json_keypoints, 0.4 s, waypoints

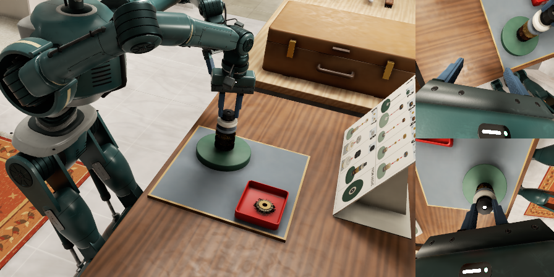R 451 50 1014, 0 0 -100, -94 -35 0, 32. L 384 249 1021, 43 -25 -87, -52 -85 -1, 91. Base. Camera 689 -942 1636, -23 79 -57, 94 34 8
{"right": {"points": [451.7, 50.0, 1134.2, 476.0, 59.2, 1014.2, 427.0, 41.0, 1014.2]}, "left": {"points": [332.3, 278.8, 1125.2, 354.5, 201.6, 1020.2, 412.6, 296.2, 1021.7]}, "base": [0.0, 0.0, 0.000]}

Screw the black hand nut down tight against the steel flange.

{"right": {"points": [452.5, 49.8, 1134.2, 483.7, 46.5, 1014.2, 421.1, 55.7, 1014.3]}, "left": {"points": [332.2, 279.1, 1125.6, 354.4, 201.9, 1020.6, 412.6, 296.4, 1022.0]}, "base": [-0.2, -0.2, 0.000]}
